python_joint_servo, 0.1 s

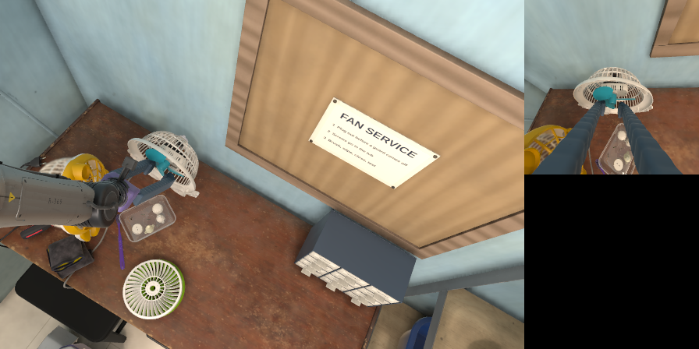R joints 0 48 113 -26 -15 -147, 886 53 881, 54 12 -83, -5 -98 -17, 42. Torso joints 248. Camera 586 -291 1886, 43 6 -90, 48 -86 16
arm.servo_j([-0.006, 0.831, 1.979, -0.456, -0.270, -2.563])
arm.gripper.move(0.042)
torso.move(0.248)

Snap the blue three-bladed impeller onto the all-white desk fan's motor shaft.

arm.servo_j([-0.007, 0.812, 2.023, -0.417, -0.293, -2.603])
